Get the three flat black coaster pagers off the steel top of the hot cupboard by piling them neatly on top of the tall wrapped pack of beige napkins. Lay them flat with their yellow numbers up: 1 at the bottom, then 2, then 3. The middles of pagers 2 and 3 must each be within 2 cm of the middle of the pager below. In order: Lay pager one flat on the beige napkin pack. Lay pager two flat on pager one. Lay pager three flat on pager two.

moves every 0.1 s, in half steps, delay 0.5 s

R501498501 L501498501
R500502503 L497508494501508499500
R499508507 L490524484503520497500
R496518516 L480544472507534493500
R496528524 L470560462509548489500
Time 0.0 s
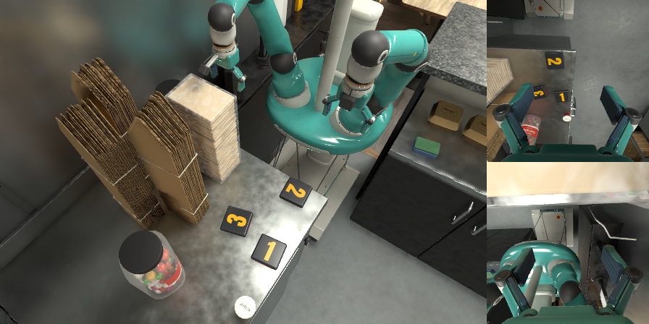C557 R482688451500600500420500559096e505648516 L561670392500600500580500441096e608650432

R494538531 L468568456509556489500
R494546537 L468568456507558487500
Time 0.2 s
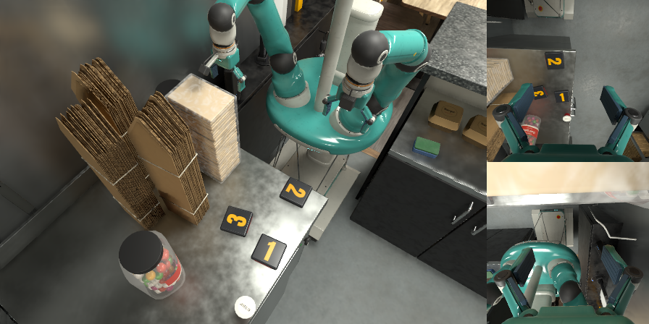C557 R482689451500600500420500559096e506648516 L561671392500600500580500440096e608649432

R493552541 L469564455506558486500
R491556545 L468560456503558486500
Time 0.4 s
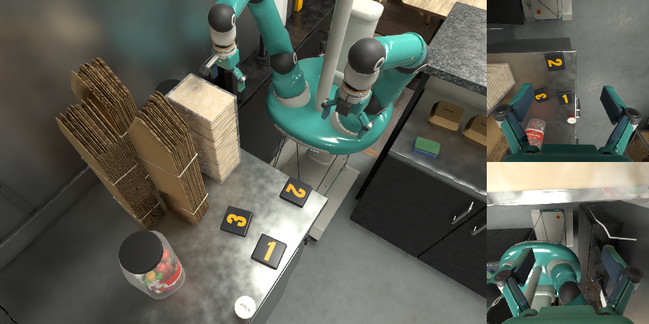C557 R482691453500600500420500559096e506648519 L559676389503600503571500429096e605651429

R491558545 L468558456503558486500
R493558544 L468554456501558484500
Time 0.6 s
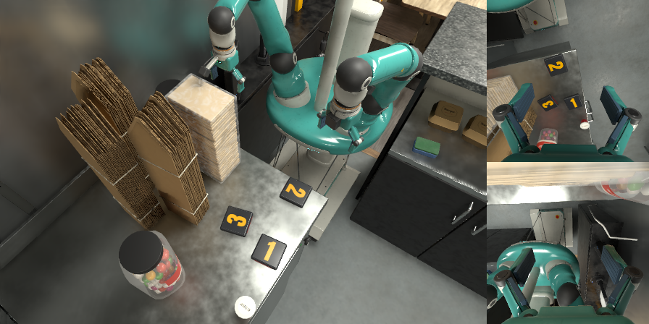C557 R481695456500600500420500559096e506648523 L555684384508599505554500416096e600654425

R493556544 L465550453499558484500
R494552542 L461546452496558484500
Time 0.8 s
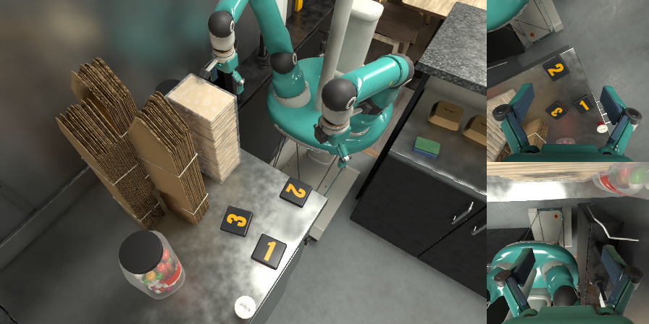C557 R480702460500600500420500559096e507648527 L552691379515599506534500406096e594658421

R493546538 L459540453494558486500
R494540531 L458538455492558486500
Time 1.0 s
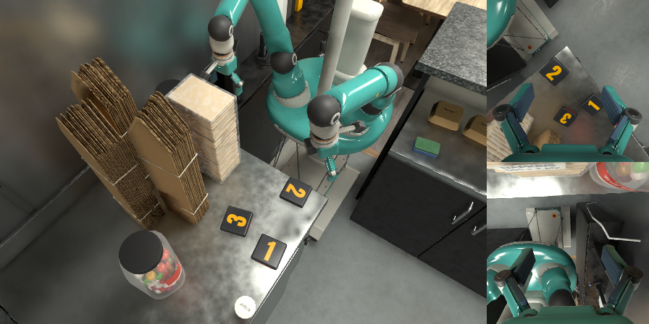C557 R479707464500600500420500559096e507648529 L549697375520598504517500402096e591660419

R496528524 L458536455492558486500
R497518517 L458536455490558487500
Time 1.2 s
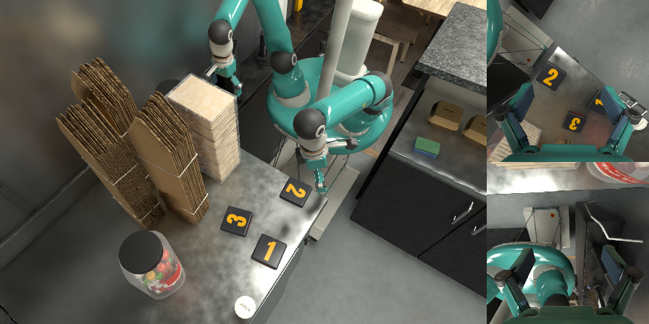C557 R478715470500600500420500559096e509648535 L544704368528596498490501401096e581667415

R500508508 L458536455486558489500
R501502504 L461536457486558489500
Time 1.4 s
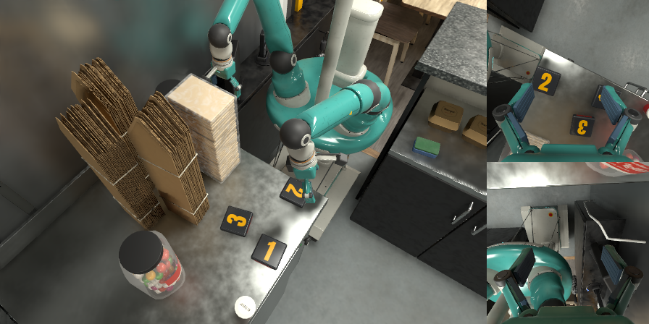C557 R478720473500600500420500559096e509648536 L541708364531595492473501404096e578670414

L461538460486558491500
L461538460484558493500
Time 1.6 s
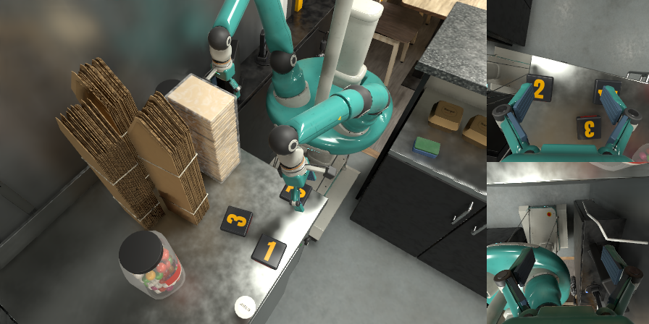C557 R477724477500600500420500559096e510648538 L536713359534593483453501412096e573674413

L463538463483558494500
L463538466483560497500
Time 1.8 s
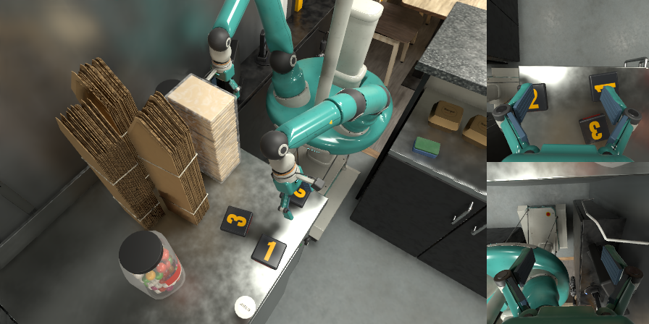C557 R476726478500600500420500559096e511648538 L531719353533589469430501428096e569677413

L465540467483560500500
L468542467482558501500
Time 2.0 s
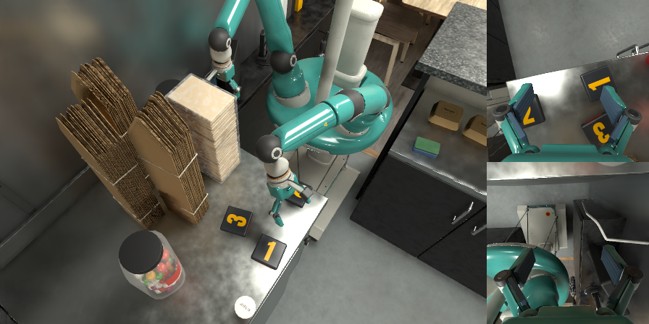C557 R476726478500600500420500559096e511648538 L526723348528586458416501445096e569677413

L468542470483558503500
L470544473484558504500
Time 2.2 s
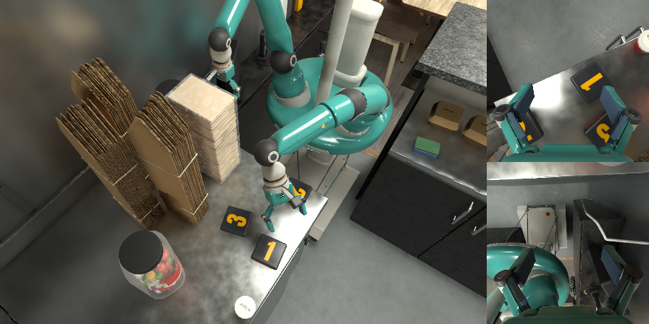C557 R476726478500600500420500559096e511648538 L522728344521583448406501465096e570676413

L476540482486552506500
L483532489487544507500
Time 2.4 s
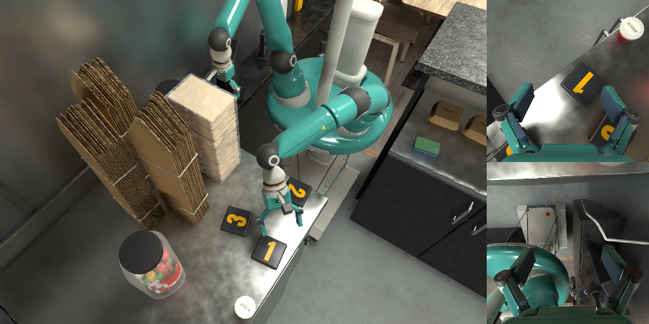C557 R476726478500600500420500559096e511648538 L518733340509579439401501487096e573674412

L489524494490532507500
L496516499496522504500
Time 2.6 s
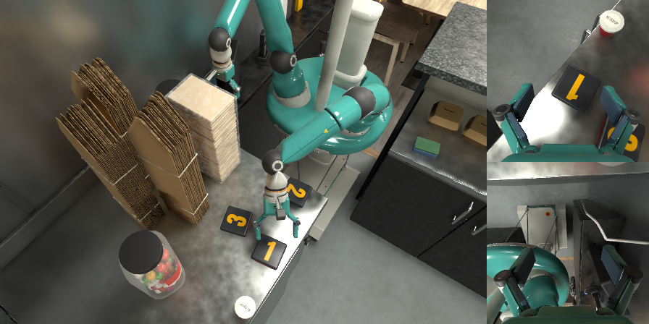C557 R476726478500600500420500559096e511648538 L515738336495575434400501509096e576674411

L499506501497512503500
L501498501499504501500
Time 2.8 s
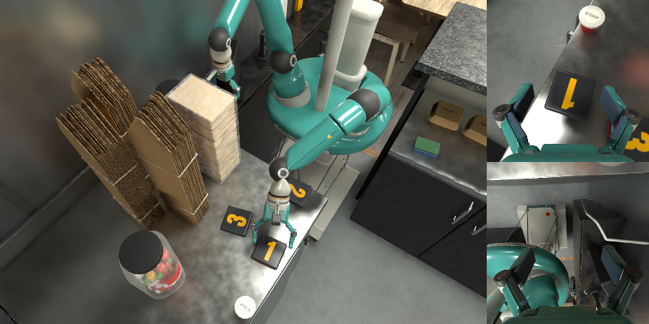C557 R476726478500600500420500559096e511648538 L512742334484572432403501524096e578674410

hold
hold
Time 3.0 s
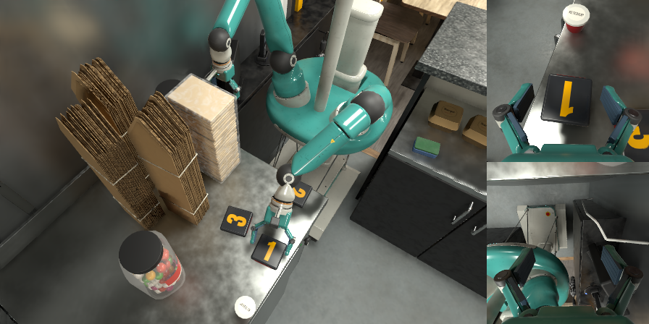C557 R476726478500600500420500559096e511648538 L510747333471568433409501541096e581674407

hold
hold
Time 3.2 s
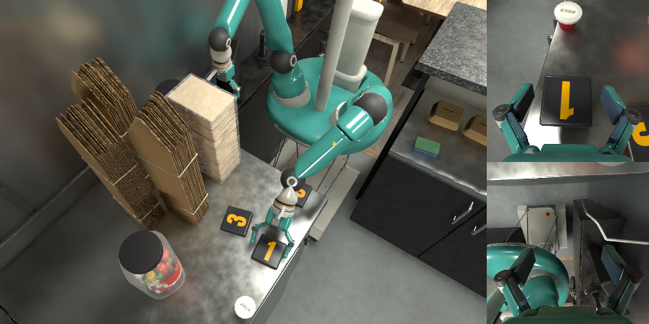C557 R476726478500600500420500559096e511648538 L510748332467567434411500545096e582675406

R501496501
L501494501
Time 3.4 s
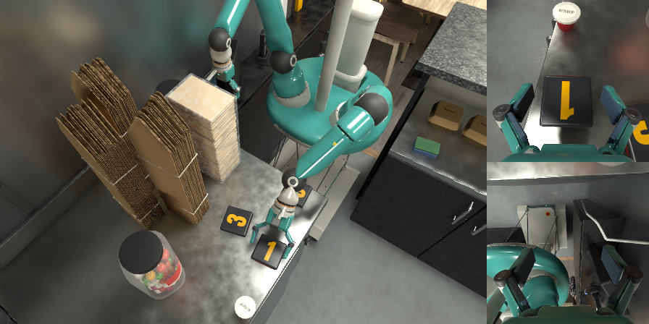C557 R476726478500600500420500559096e511648538 L510748333466567434411500546096e583674406

R501496501
R501496501
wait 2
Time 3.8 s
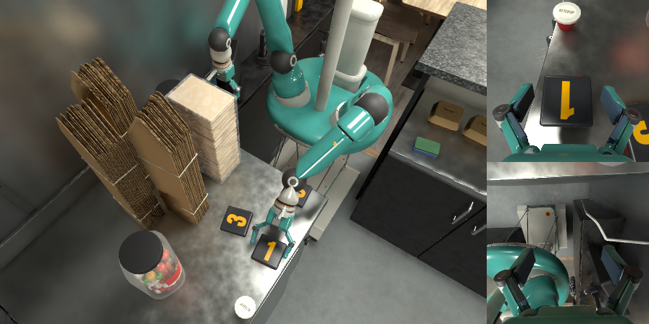C557 R476726478500600500420500559096e511648538 L510748333466567434411500545096e583674406

L499514499
L497532500
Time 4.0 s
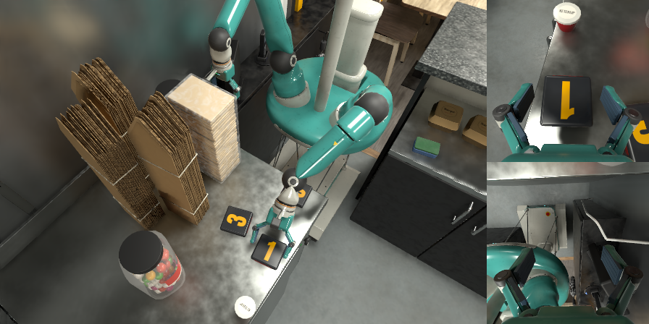C557 R476726478500600500420500559096e511648538 L510748333466567434411500545096e583674406

L499538499
L500532500
L501522501
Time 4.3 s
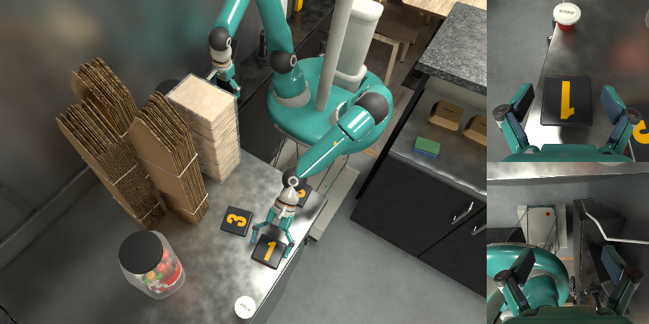C557 R477726478500600500420500559096e511648539 L510748333466567434411500545096e583674406

L501514501
L500504500
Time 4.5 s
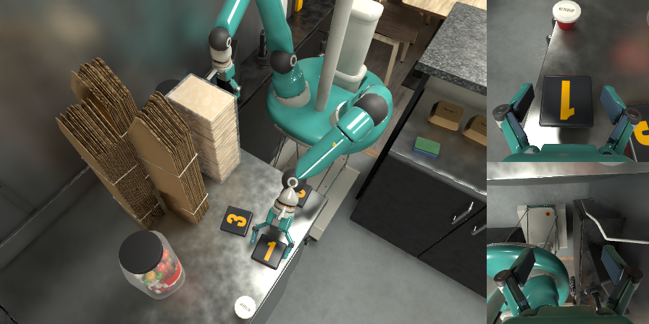C557 R477726478500600500420500559096e511648539 L510750333466567434411500545096e582675406

hold
hold
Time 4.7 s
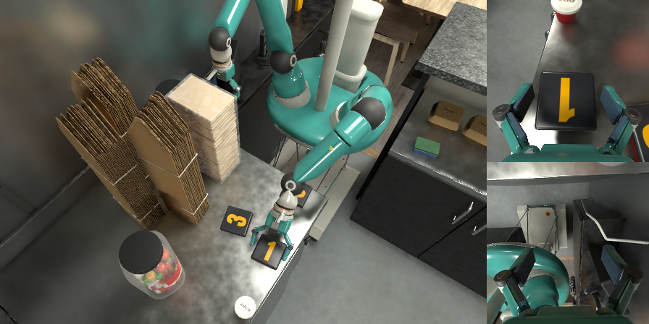C557 R476726478500600500420500559096e511648539 L510754332467567434411500545096e581677405

hold
L501496501499500501483
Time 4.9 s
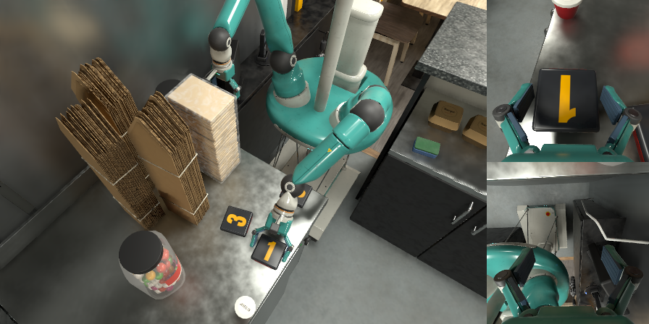C557 R477726478500600500420500559096e511648539 L510757332466567434411500545096e580679403

hold
L500498500
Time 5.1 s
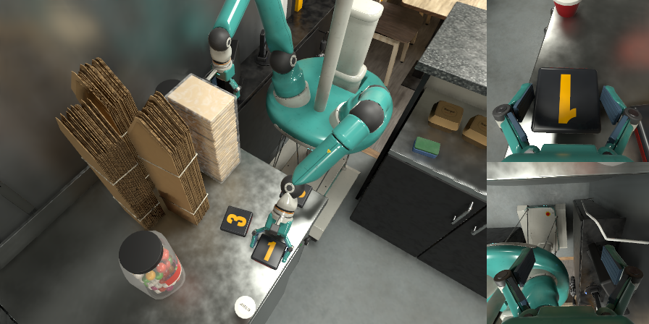C557 R477726478500600500420500559096e511648539 L510757332466567434411500545096e580679403

hold
hold
hold
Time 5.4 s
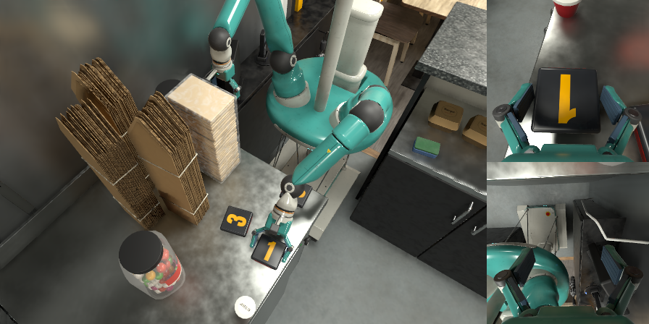C557 R477726478500600500420500559096e511648539 L510757332466567434411500545096e580679403

hold
hold
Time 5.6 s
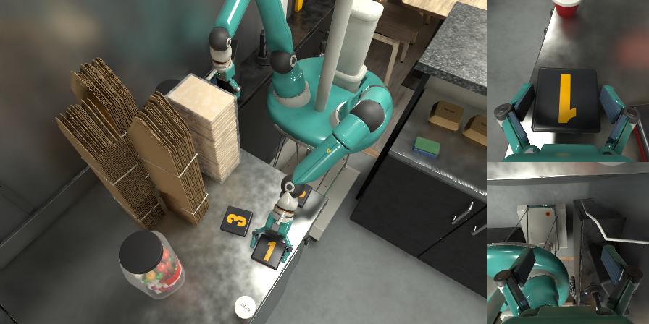C557 R477726478500600500420500559096e511648539 L510757332466566433411500545090e580679403

R500492500 L500494500
R500480500e500482500 L500480500e500482500
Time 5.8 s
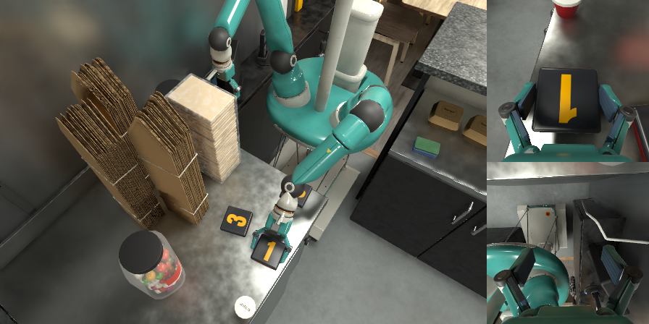C557 R477726478500600500420500559096e511648539 L510757332466566433411500545089e580679403

R501464501e500464500 L500462500e500464500
R501452501e500456500 L501450501e501456501
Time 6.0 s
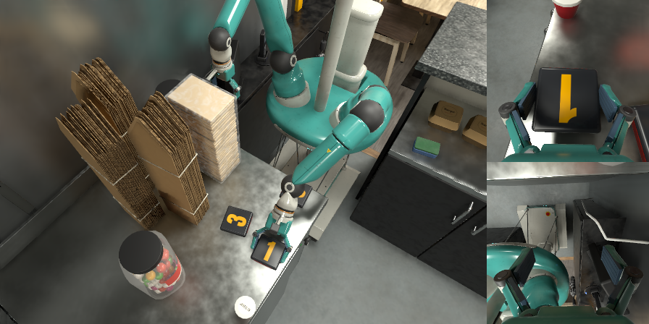C557 R477726478500600500420500559096e511648539 L510757332466566433411500545089e580679403

R501450501e501460501 L501450501e501456501
R501456501e500460500 L501454501e501458501
R500470500e499462499 L500468500e499466499
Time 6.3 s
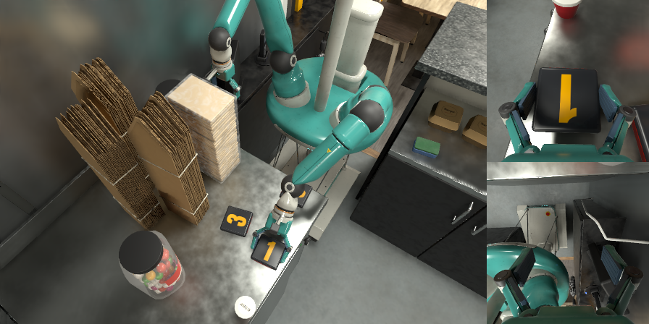C557 R476725478500600500420500559096e511647539 L510757332466567434411500545089e580677404

L500484500
hold
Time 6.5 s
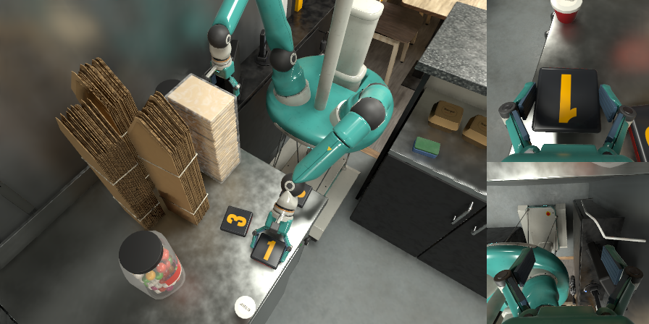C557 R477720478500600500420500559096e511642539 L510752332466566433411500545089e581672404

hold
hold
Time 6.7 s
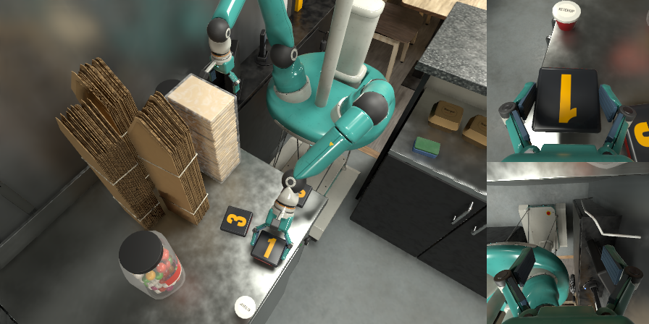C557 R477716478500600500420500559096e511640539 L510748332466566433411500545089e581670404

hold
L500474503503500500500
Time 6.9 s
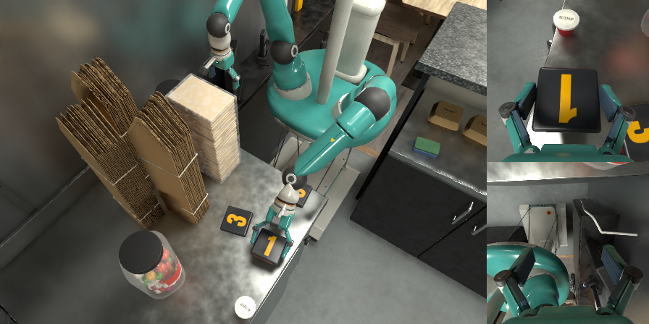C557 R477713478500600500420500559096e511635538 L510744332466566433411500545089e580666403

L500448506
L500424520501502499500
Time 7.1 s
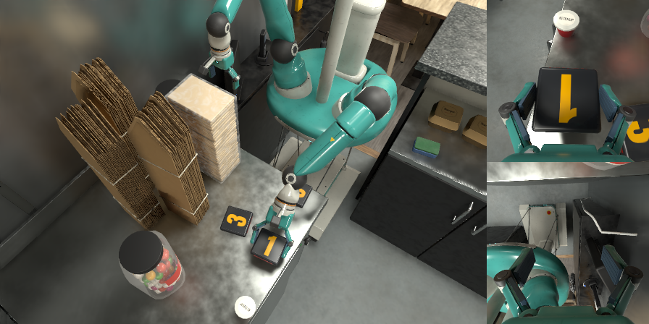C557 R476713478500600500420500559096e511635538 L510744332466567433411500545089e580666403

L498410535500504500500
L496406549500506500500
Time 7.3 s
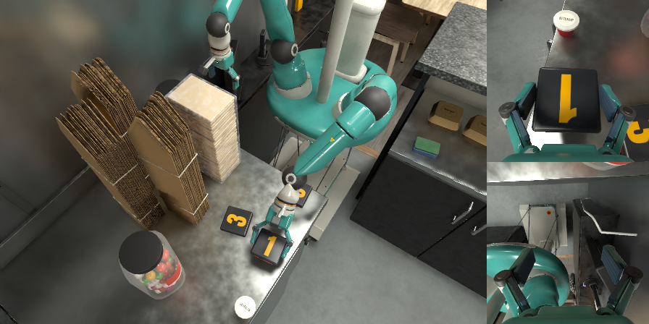C557 R476713478500600500420500559096e511635538 L510744332466566433411500545089e580666403

L496410558500508500500
L493414564500508500500
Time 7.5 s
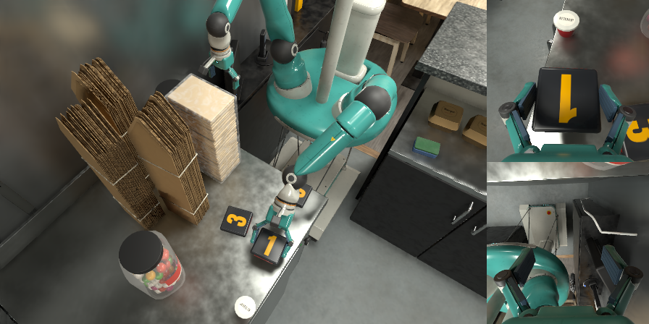C557 R476713478500600500420500559096e511635538 L510742332466567434411500545089e581665404

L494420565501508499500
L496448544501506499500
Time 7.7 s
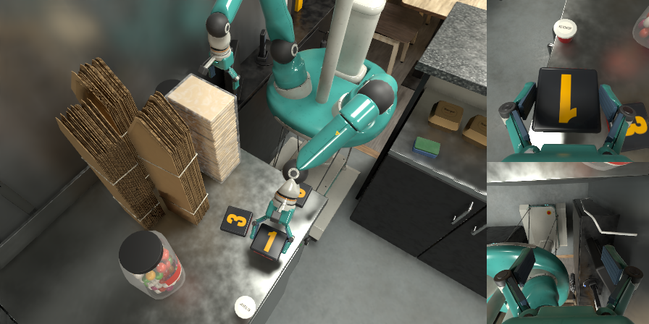C557 R476713478500600500420500559096e511635538 L510735334466567434411500546089e583661407

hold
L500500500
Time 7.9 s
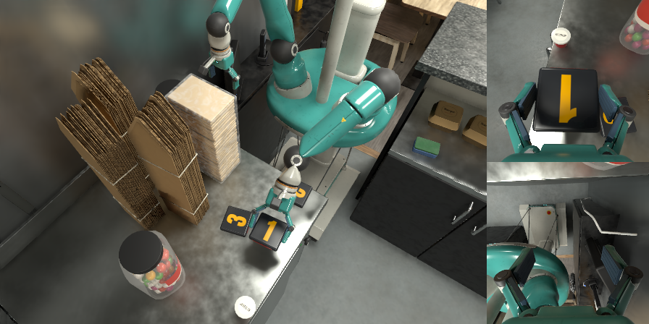C557 R476713478500600500420500559096e511635538 L509724339464567435412499548089e586655411

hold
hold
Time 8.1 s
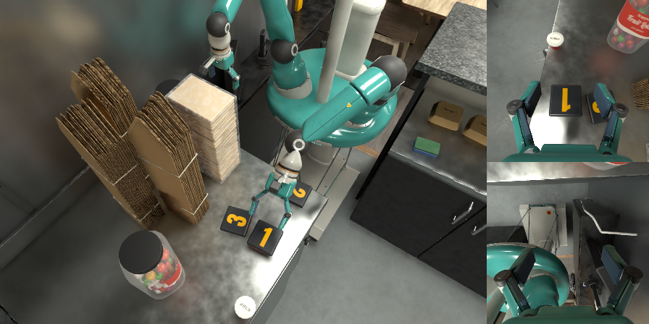C557 R477713478500600500420500559096e511635538 L508713348461567436414499551079e590647419

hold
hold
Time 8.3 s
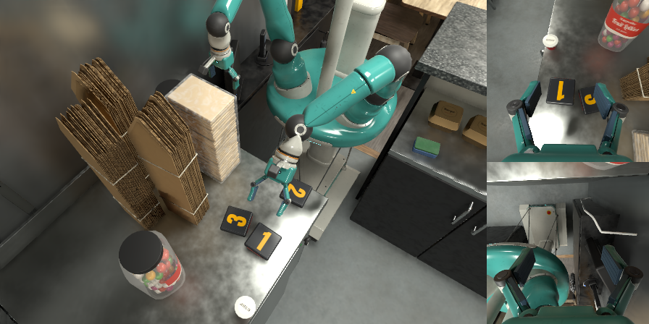C557 R477713479500600500420500559096e511635538 L508708352461567437415500553079e591646420

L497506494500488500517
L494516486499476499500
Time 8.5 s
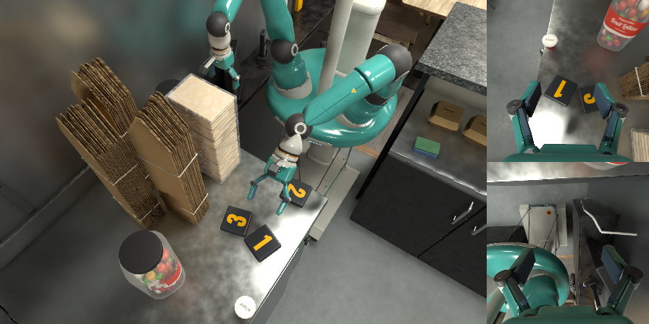C557 R476713478500600500420500559096e511635538 L508708352461567437415500553079e591646420

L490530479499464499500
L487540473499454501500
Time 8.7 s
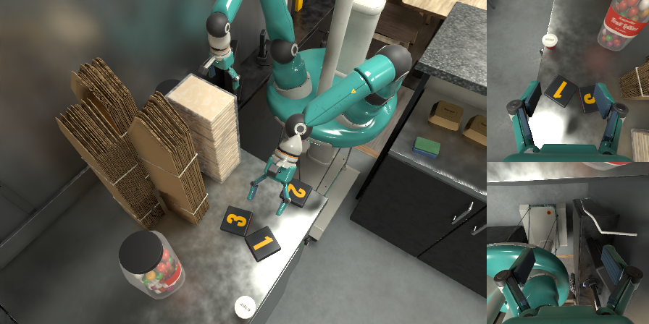C557 R477713478500600500420500559096e511635538 L508708352461567437415500553079e591646420

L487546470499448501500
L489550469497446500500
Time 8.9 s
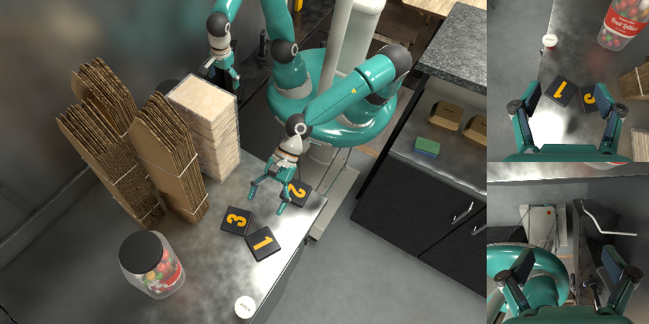C557 R477713478500600500420500559096e511635538 L508709351461567437414499552079e590647420

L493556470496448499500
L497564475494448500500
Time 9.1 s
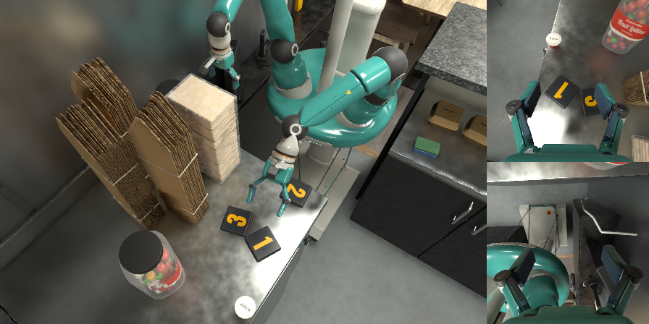C557 R477713478500600500420500559096e511635538 L507711349469567433409500542089e584650418

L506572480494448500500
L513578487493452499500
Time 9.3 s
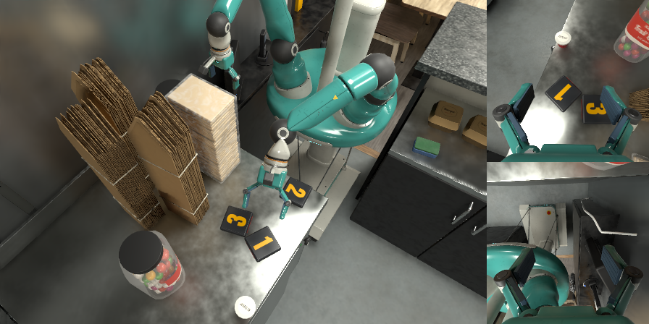C557 R477713478500600500420500559096e511635538 L506715347478567429404500529096e580652418

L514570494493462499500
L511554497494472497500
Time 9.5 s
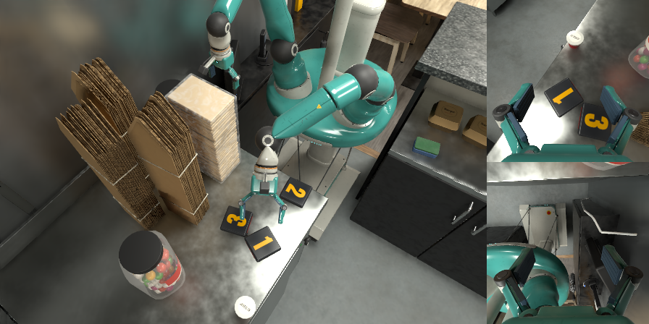C557 R476713478500600500420500559096e511635539 L505721343493567426400500509096e570660416

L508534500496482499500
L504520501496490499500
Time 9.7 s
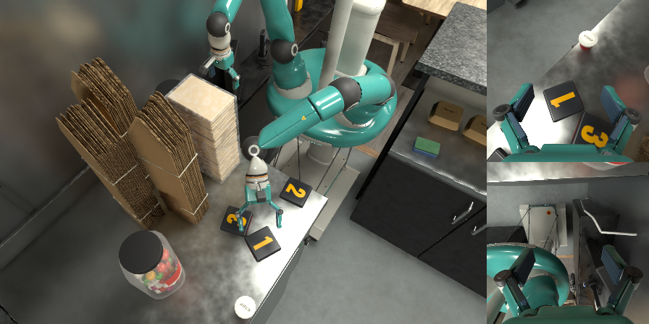C557 R476713478500600500420500559096e511635539 L504730340512566426401500484096e558676414

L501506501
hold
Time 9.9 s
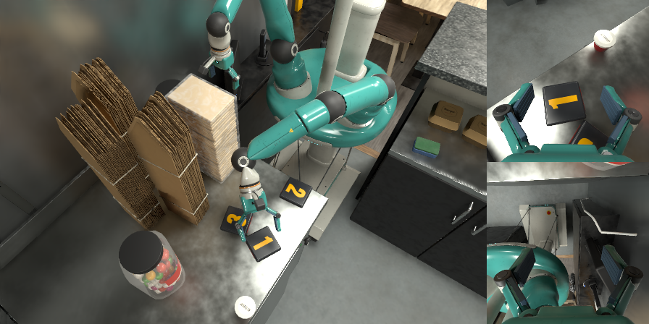C557 R476713478500600500420500559096e511635539 L505737339523564427405500470096e554682414

L500498503500500500500
hold
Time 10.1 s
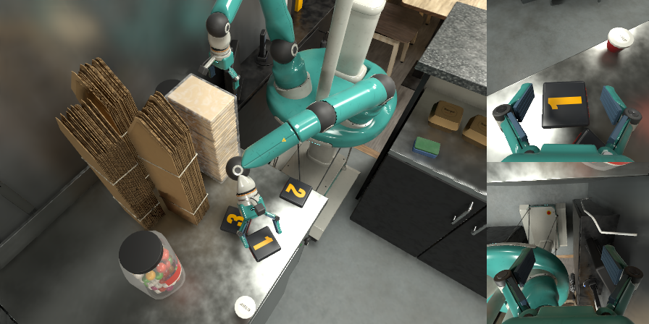C557 R476713478500600500420500559096e511635538 L507744338532563429409500459096e550692414

L501500501
L501516501
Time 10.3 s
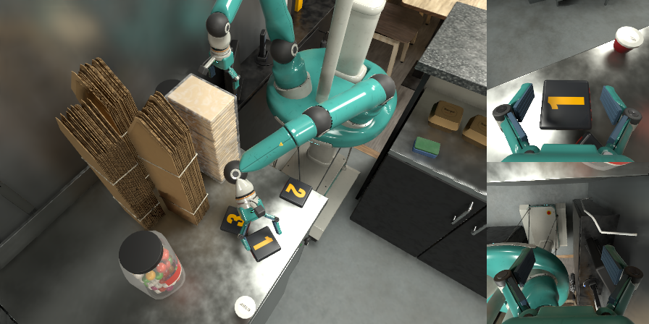C557 R476713478500600500420500559096e511635538 L507747338535561429411500455096e548697414

L503534503501498501500
L501538501
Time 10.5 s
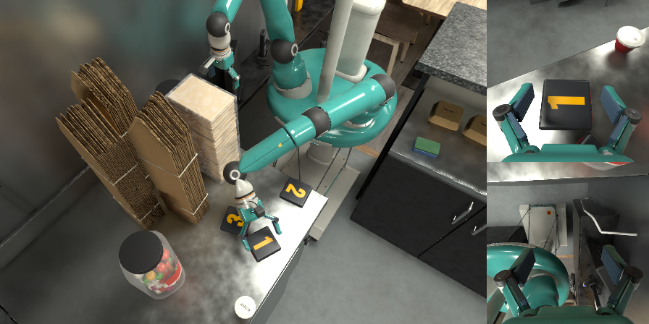C557 R476713478500600500420500559096e511635538 L507747338535561429411500455096e548697414

L501532499
L501522501
